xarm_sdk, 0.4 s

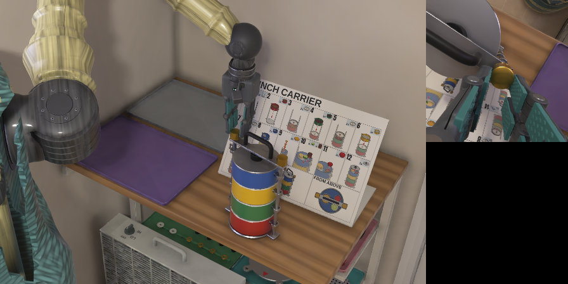R 325 -634 1131, 0 0 -100, 63 78 0, 25. Base. Camera -882 -268 1985, 79 -20 -59, -23 -97 2
arm.set_servo_cartesian([324.9, -634.2, 1131.0, 179.9, 0.3, 141.2])
arm.set_gripper_position(188)
base.move(0.0, 0.0, 0.0)

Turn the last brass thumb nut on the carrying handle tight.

arm.set_servo_cartesian([327.8, -627.5, 1130.4, 179.9, 0.2, 159.1])
arm.set_gripper_position(301)
